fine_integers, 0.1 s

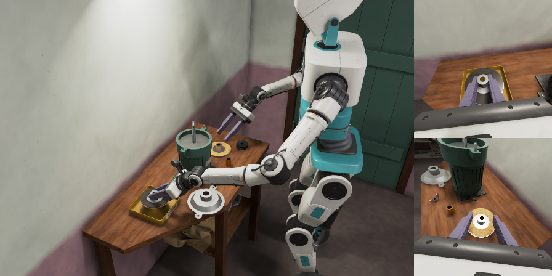R 476 -106 82, 56 50 -66, 67 -75 0, 60. L 679 349 77, 75 -18 -63, -23 -97 0, 29. Base. Camera 204 1543 1252, 17 -80 -58, -98 -20 -1
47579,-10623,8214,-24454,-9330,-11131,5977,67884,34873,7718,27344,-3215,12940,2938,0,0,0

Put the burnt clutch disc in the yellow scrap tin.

48186,-9951,6285,-24448,-9330,-11131,5977,67959,34882,5947,27326,-3220,12974,0,-22,1,0
